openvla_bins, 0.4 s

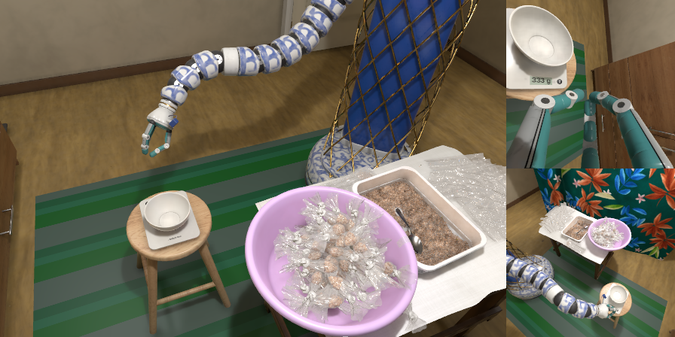R -353 -60 1249, -41 91 -8, -89 -42 -18, 7, tips 0 -20 147, 7 2 147, -7 2 147. Camera 1507, 3 -71 -70

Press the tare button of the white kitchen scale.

127 150 150 128 128 128 1 128 133 128 128 128 128 128 128 128
